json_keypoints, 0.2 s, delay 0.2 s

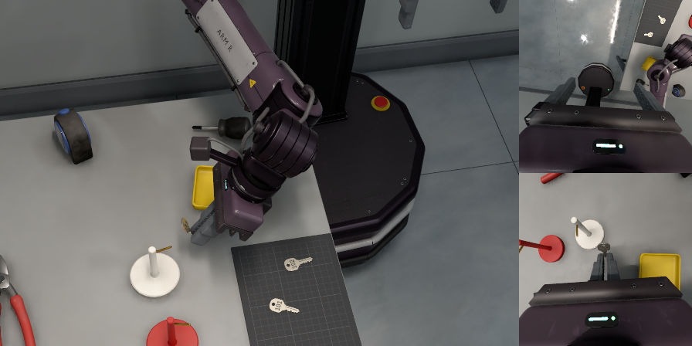R 557 -421 50, -1 -53 -85, -98 19 -11, 5. L 504 -92 361, 0 0 -100, 0 -100 0, 110. Camera 1167 -551 1097, -54 19 -82, 26 96 4
{"right": {"points": [558.5, -357.4, 151.7, 569.4, -423.6, 51.4, 544.9, -418.8, 48.7]}, "left": {"points": [504.2, -92.5, 481.2, 503.9, -157.3, 361.1, 504.1, -27.3, 361.4]}}

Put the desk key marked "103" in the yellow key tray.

{"right": {"points": [532.8, -368.9, 163.3, 547.5, -408.5, 50.5, 528.4, -401.9, 47.6]}, "left": {"points": [504.1, -92.3, 481.2, 504.0, -157.2, 361.2, 504.1, -27.2, 361.3]}}
